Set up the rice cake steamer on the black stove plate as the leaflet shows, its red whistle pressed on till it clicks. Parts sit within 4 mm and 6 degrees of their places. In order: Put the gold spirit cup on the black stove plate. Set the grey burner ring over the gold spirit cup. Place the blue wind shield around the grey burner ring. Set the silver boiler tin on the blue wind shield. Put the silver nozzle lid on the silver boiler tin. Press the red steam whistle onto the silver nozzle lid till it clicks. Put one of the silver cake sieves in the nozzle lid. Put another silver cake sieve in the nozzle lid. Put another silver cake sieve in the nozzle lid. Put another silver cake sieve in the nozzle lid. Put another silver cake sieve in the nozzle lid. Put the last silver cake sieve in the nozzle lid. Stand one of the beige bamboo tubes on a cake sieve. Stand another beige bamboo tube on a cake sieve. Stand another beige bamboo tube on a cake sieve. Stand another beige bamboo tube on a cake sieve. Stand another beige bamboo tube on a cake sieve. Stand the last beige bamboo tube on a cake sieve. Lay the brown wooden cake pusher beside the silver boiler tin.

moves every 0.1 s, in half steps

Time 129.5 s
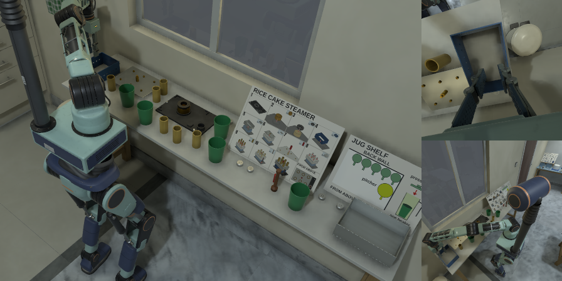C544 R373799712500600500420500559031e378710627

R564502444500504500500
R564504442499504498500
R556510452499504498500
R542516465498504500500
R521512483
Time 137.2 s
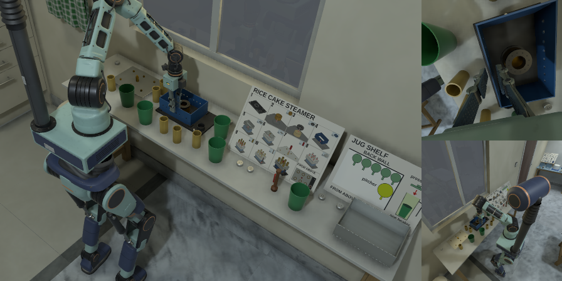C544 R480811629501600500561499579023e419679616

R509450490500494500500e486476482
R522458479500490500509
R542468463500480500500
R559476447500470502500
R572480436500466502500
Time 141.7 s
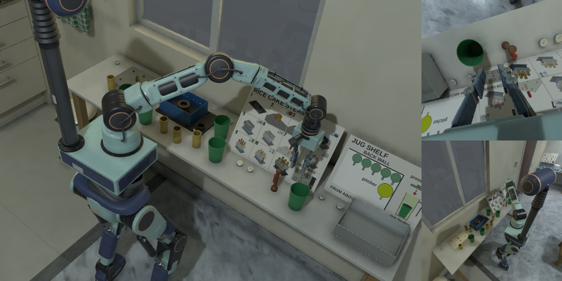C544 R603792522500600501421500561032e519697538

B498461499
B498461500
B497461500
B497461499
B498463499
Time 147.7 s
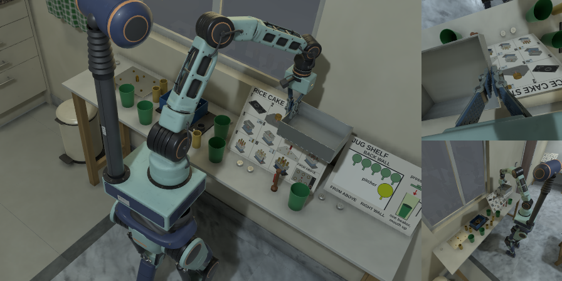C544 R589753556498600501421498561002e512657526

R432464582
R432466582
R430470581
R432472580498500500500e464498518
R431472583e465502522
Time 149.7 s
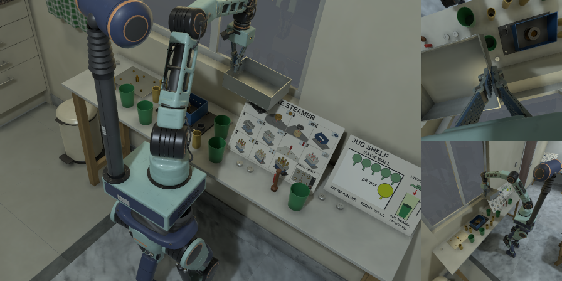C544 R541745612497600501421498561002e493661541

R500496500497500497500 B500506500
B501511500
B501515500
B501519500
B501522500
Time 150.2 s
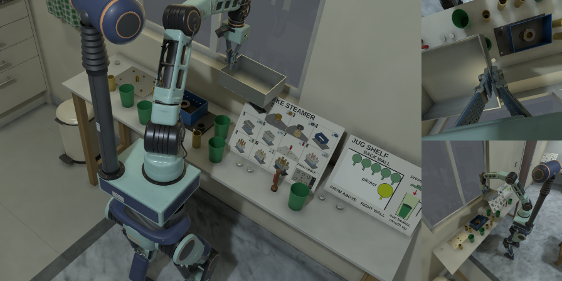C544 R535745617497600500421498561002e488661545

R499496498497500495500 B502526500
B502529500
R500496500 B502532500
B502534501
B502535501
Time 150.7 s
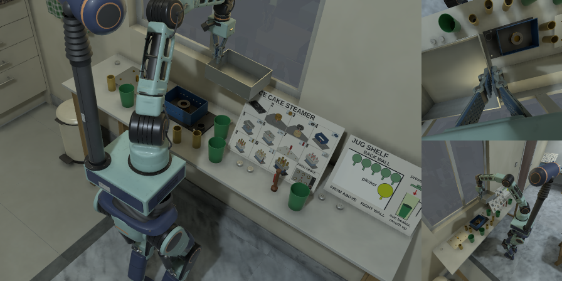C544 R521745627498600500421499561002e475661555

B503537500
B503538500
B502538500
B502538500
B502537500
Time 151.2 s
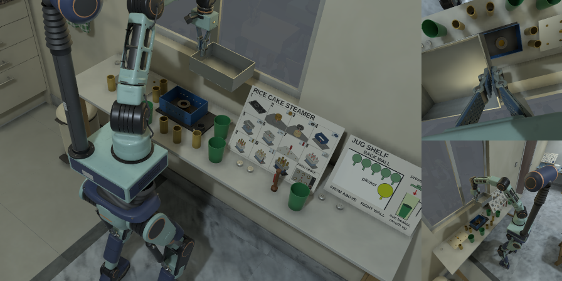C544 R505745640498600500421499561002e458661567

B503536500
B502534500
B502532500
B502530500
B502527501
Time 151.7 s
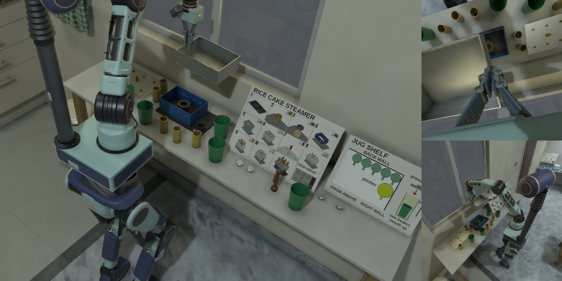C544 R491745651498600500421499561002e444661578

B501524500
B501520500
B501516500
B501512500
B501508500
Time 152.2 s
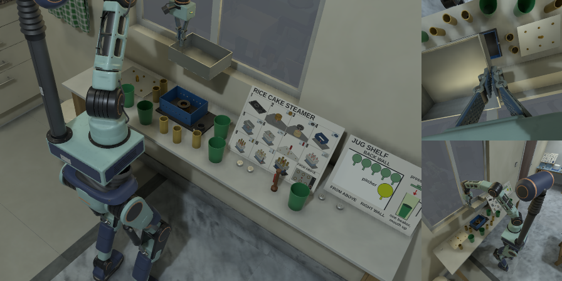C544 R483745656498600500421499561002e436661584

hold
hold
hold
hold
hold
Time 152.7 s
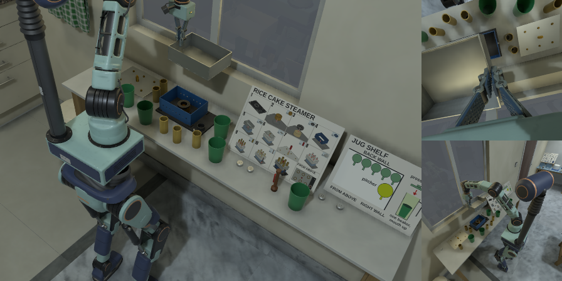C544 R483745657498600500421499561002e435661585

R500520500
R500546500
R498572500
R498586500
R498594500
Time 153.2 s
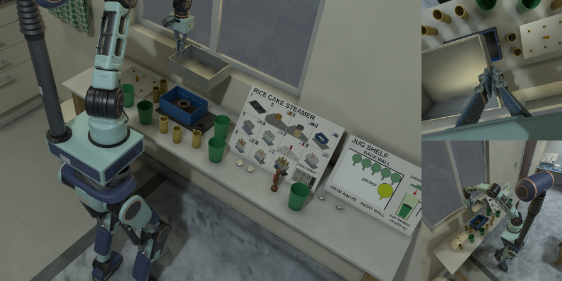C544 R483763657498600500421498561002e436664588

R498598501
R498594500
R498590500
R500570500e503528530
R498552500e500524523
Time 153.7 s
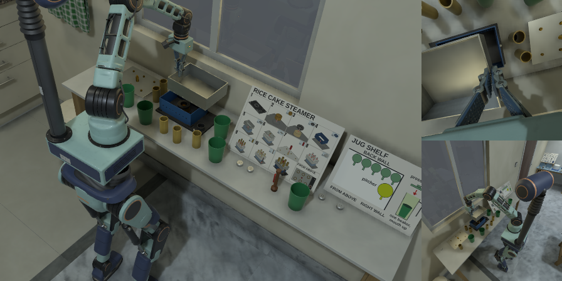C544 R483786657498600500421498561002e438671596

R500524500e497514514
R500506498e494506507
Re493500502
Re493500502
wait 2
R473500499497500495500e477498502
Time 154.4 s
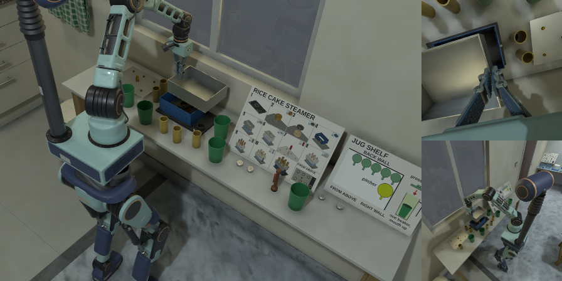C544 R483789657498600500421499561002e439673597

R446504503495500495500e460496502
R431514505496500493500e453498506
R437522504496500493500e456504509
R456528501e470510511
R480528499e486514513
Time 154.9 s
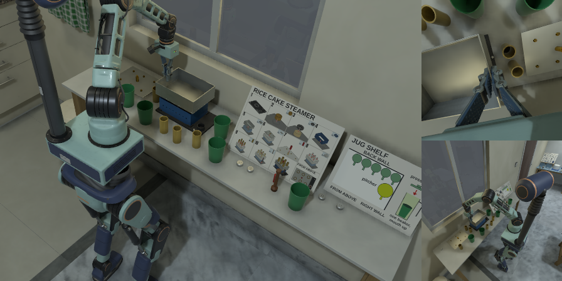C544 R468794658501600498421502561002e430673599

R494522499e495512513
R500514500e495510511
R500508500499500498500e499508506
R500506498500500500500e501504502
Re500502502
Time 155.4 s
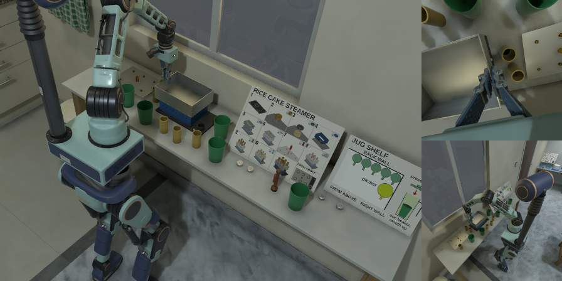C544 R467799658501600499421501561002e430675600

hold
hold
R498502500501500502517
hold
hold
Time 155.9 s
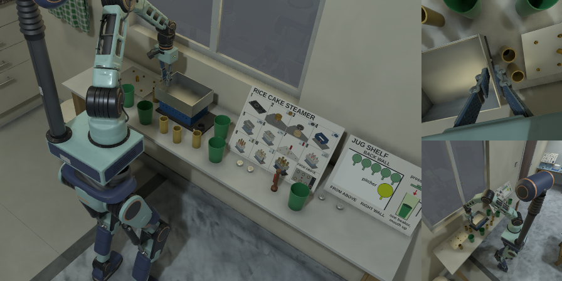C544 R467799658500600500421500561020e431674600

R500500500
hold
hold
R500488500
R500464500e490486489
R498448501
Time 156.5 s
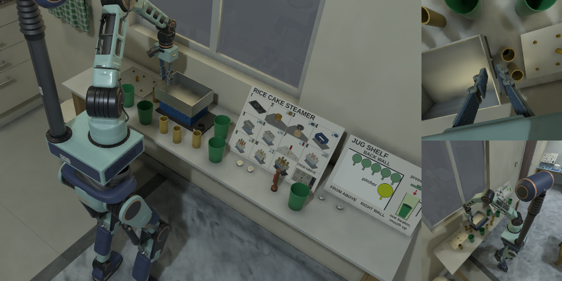C544 R467796658500600499421500561023e430673599

R495444505
R483456518500500500517
R466474535
R445494552
R434510566
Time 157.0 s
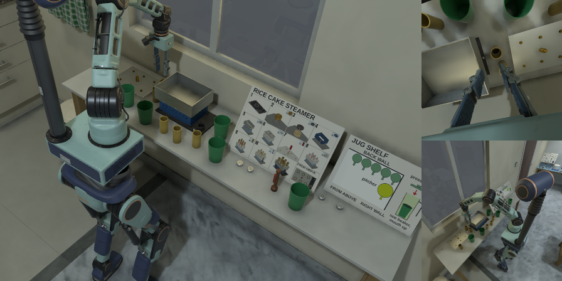C544 R460786665500600500421500561040e426672598

R428522570
R426530572
R428536570
R428540570502498500500
R431544567
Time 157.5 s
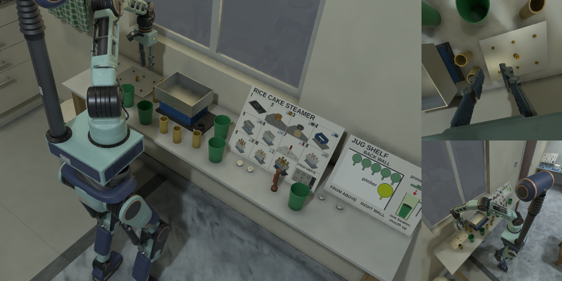C544 R440794684500600499421500561040e419686609

R436548564
R445550554502500499500
R459550541
R475538525
R491518510
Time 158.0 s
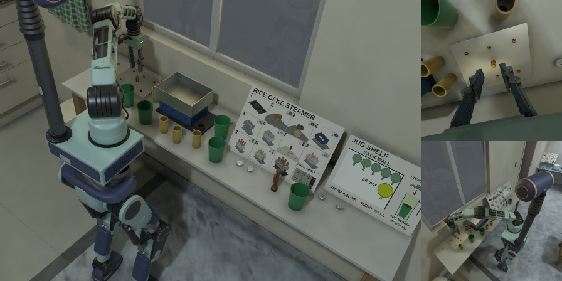C544 R427807697501600499420501560040e415704617

R500502502
hold
hold
R501524502e497516505
R501548502e498532510
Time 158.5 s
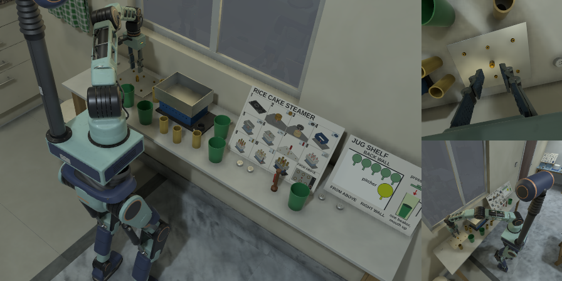C544 R427809697500600500420500561040e414705617

R501562502e499540512
R503558503
R501550502
R500538502
R500520500
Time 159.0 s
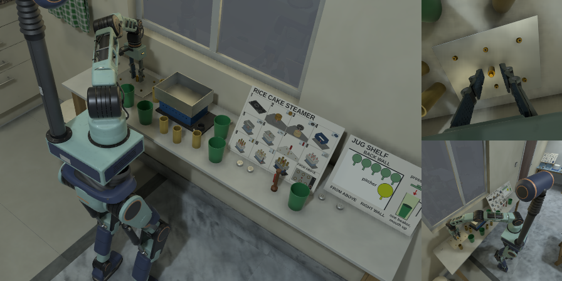C544 R427823698500600500420500560040e415715620

R500506500
hold
R500500500500500500460
hold
hold
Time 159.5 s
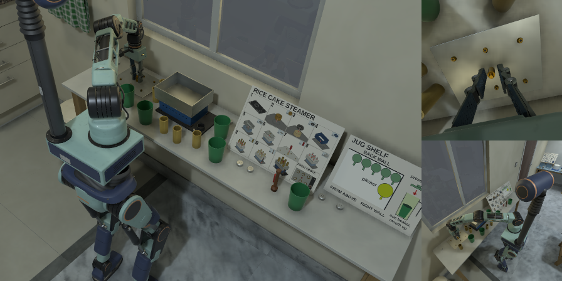C544 R427824698500600500420500561022e415715620

hold
hold
hold
hold
hold
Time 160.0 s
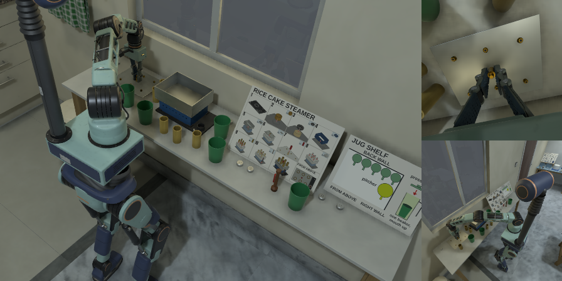C544 R427824698500600500420500561015e415715620

R500478500
R500452498
R505424497
R510408494
R519400490
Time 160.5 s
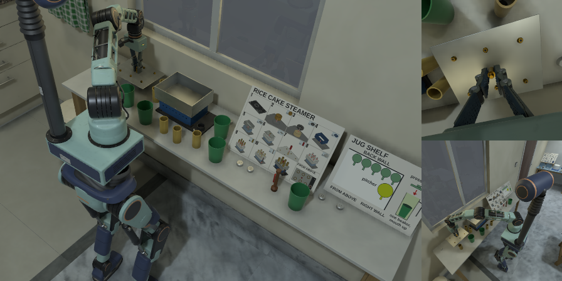C544 R429807697500600500420500560015e415705617

R527400484
R537404476500500502500
R547412471
R558424465
R566432461
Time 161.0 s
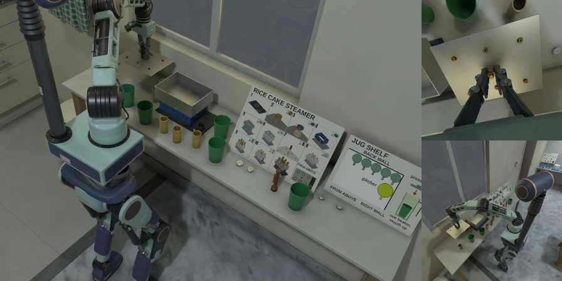C544 R441784689499600501420499560015e419687609

R574444455e520452470
R576454452
R583466449
R586476448
R586486446
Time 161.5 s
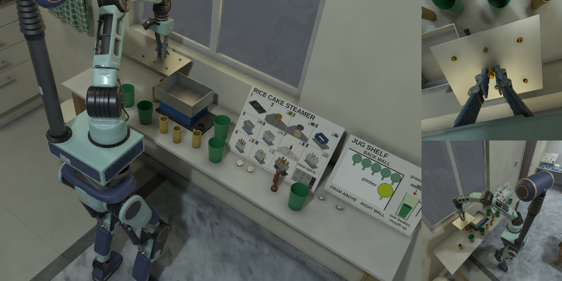C544 R463775676499600501420499560015e427676601

R586492446
R585500450
R583508451
R569516458500502500500
R550518467
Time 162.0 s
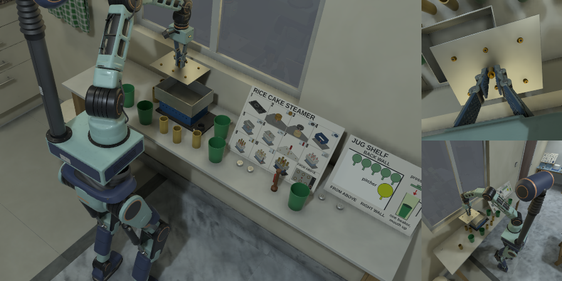C544 R484777663499600501421499561015e437672597

R527510484
hold
R500498500
hold
hold
hold
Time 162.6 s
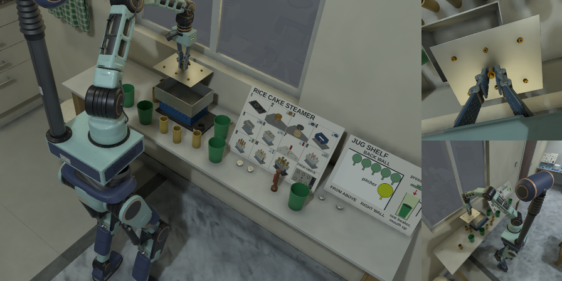C544 R487778662499600501421499561015e439672597

R503502474
R506506446
R509510426500500498500
R508516421e493474471
R506526436
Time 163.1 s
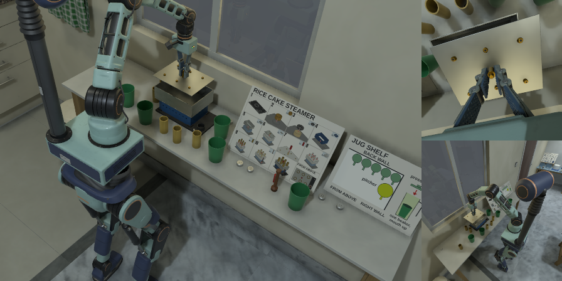C544 R488781648501600501421500561015e438666590

R505530458
R504528478
R500522492
R499516498498500500500
R500512500
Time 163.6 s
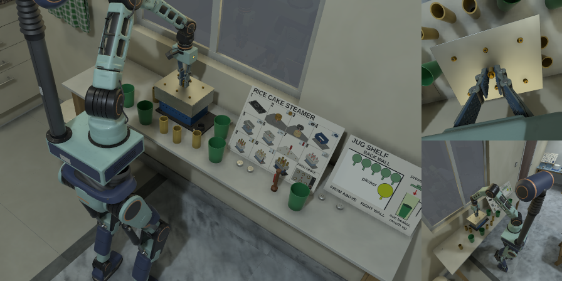C544 R489788641500600500421500561015e439666590

hold
hold
R500498500
hold
R500500500500500500515
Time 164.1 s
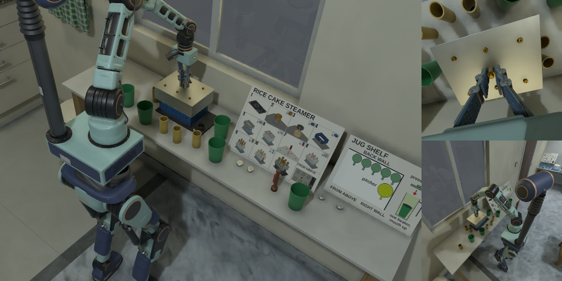C544 R489789642501600500421501561015e439667591

hold
hold
hold
R498498500
R498476500
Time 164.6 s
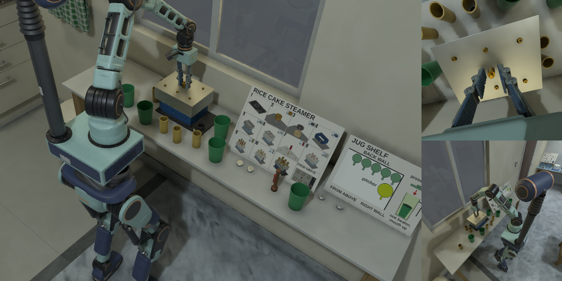C544 R489788642500600500421501561030e439667591

R500454498
R507448496
R514456487500500500510
R531472469
R548486448
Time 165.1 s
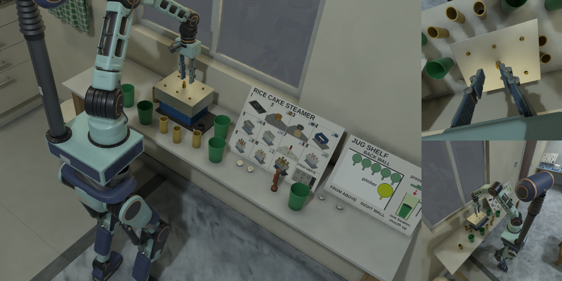C544 R494777637501600500421501561040e439662585

R564498434
R573504426
R576508422
R576512420
R573514424
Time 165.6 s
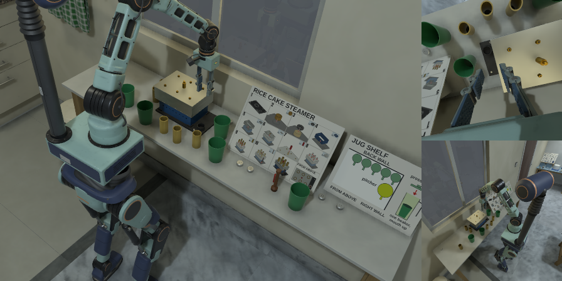C544 R513779616500600500421500561040e449661579

R576516422e543510494
R576518422
R573520424
R574520422
R576520422
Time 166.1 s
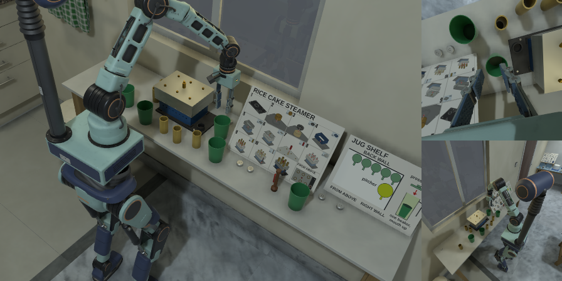C544 R534784595500600500421500561040e462664576

R573520424
R573520424
R573522424500500500500
R575524424
R575526424e557540480
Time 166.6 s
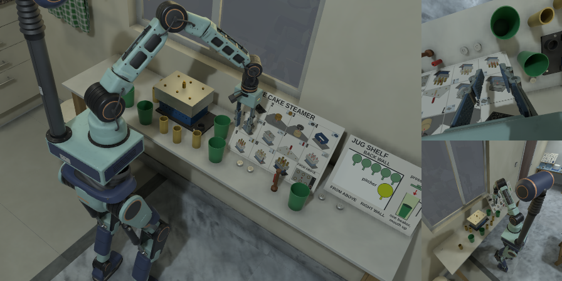C544 R554790574500600500421500561040e479672570

R573524426
R573526426
R573526424
R574530422
R571530425
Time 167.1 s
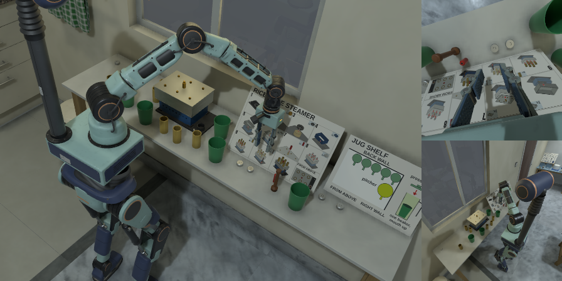C544 R574798553500600500421500561040e495685561

R570532427
R567534431
R556538442
R541536459
R521520481
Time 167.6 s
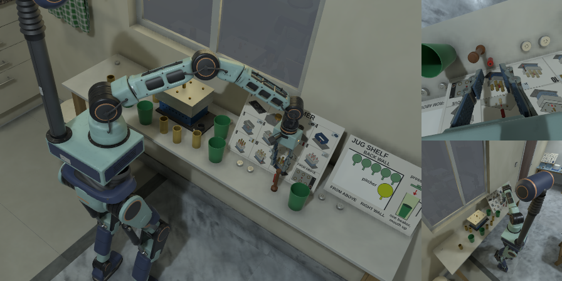C544 R588807538500600500421500561040e508702549

R508506494
hold
hold
R498522501
R496546499
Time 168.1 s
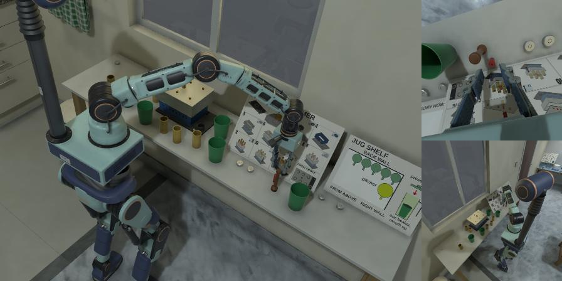C544 R589810538500600500421500561040e508704548

R494558499
R497556497
R496548499e507526504
R500534500e504522507
R500518500
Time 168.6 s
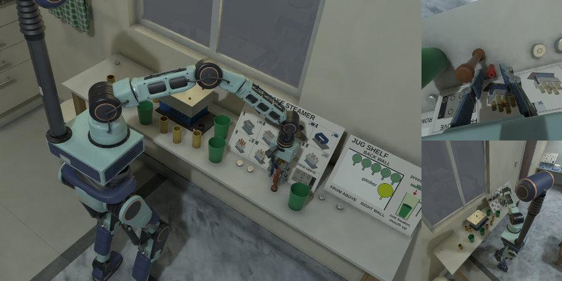C544 R588823538500600500421500561040e511711549

R500506500
hold
R500500500500500500460
hold
R500500500
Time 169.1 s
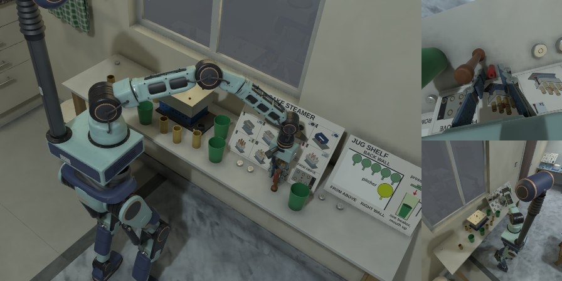C544 R588823537500600500421500561026e511712549

hold
hold
hold
hold
hold
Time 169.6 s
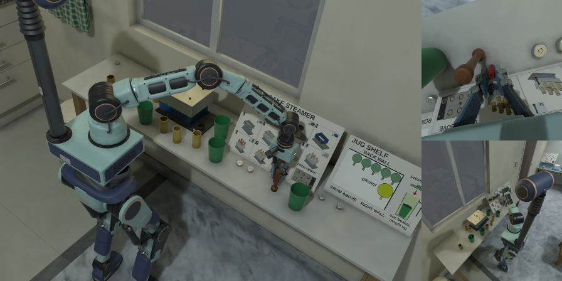C544 R588823538500600500421500561016e511712549

R495480505
R489462512
R472456530
R455460548
R440458565
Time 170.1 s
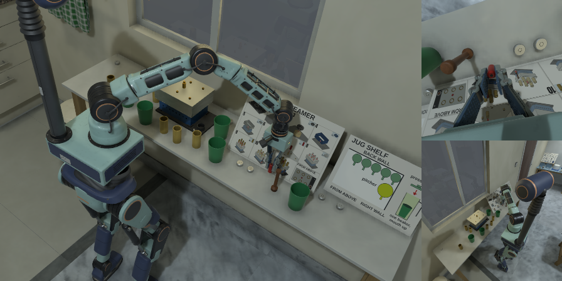C544 R581814545501600500421501561016e506701554

R432456571
R429458575
R429460575
R427460576
R427462574e440450542
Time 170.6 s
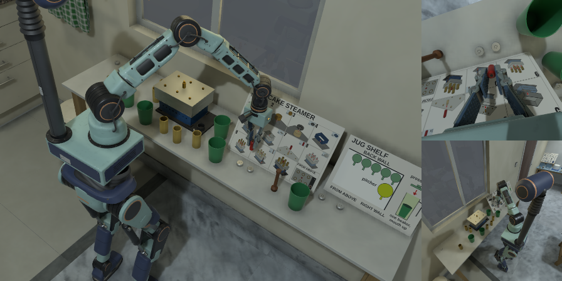C544 R561802566501600500421501561016e490682566

R429464575
R429464577
R429464577
R429464575
R427464576
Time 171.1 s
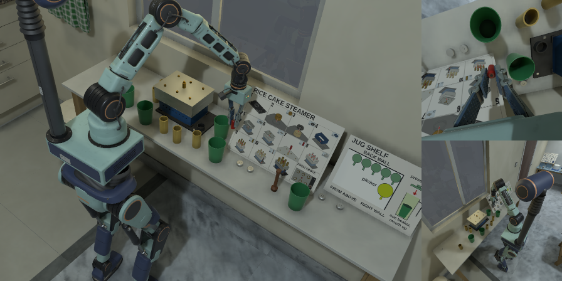C544 R541792587501600500421501561016e473670574

R427466576
R428466579
R429466577e439480519
R426466578
R427466576
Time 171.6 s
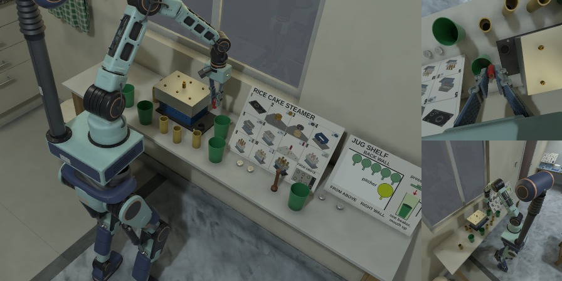C544 R521783608501600500421501561016e456663579

R429468577
R426468578
R426468580500500500500
R426470578
R429472577
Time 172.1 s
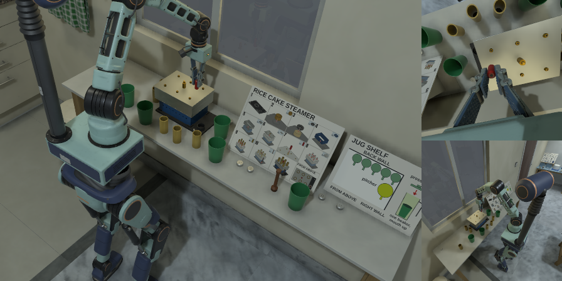C544 R501774629501600500421501561016e443660581

R432474573
R440480563
R450488551
R472496528
hold
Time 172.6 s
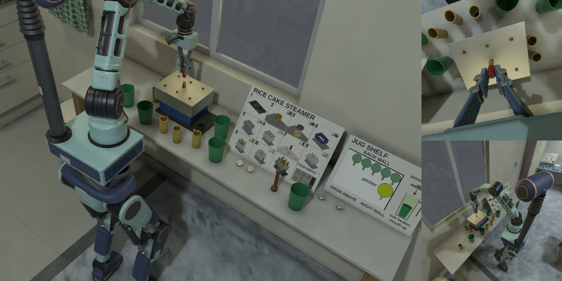C544 R489771642501600500421501561016e436661584

R502500500
hold
R500502500
R500518498
R501534496e498510516
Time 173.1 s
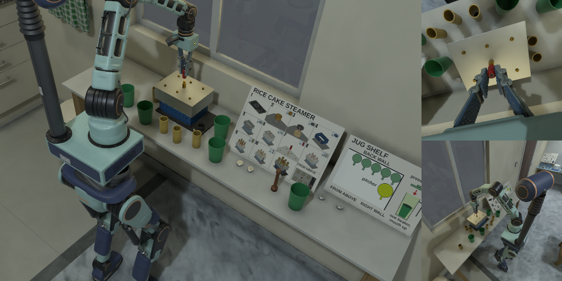C544 R489773642500600500421500561016e437661584

R500534498
R500524500
R500516498
R500514500
R500510500
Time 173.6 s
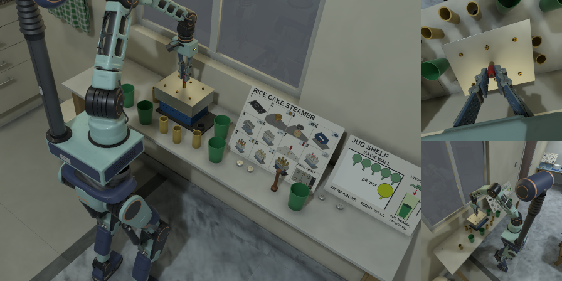C544 R489779642500600500421500561016e437663587

hold
hold
R500508500
R500514500
R500520500
R500524500
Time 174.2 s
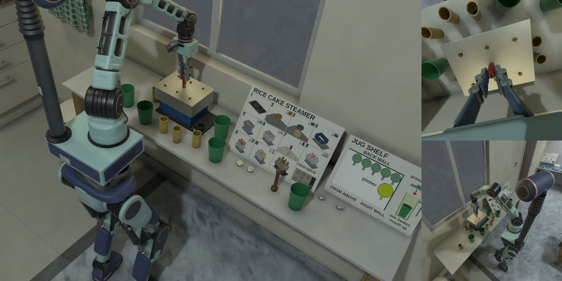C544 R489779642500600500421500561016e437663587

R502524500
hold
hold
R501518502
R501510502
R502498500
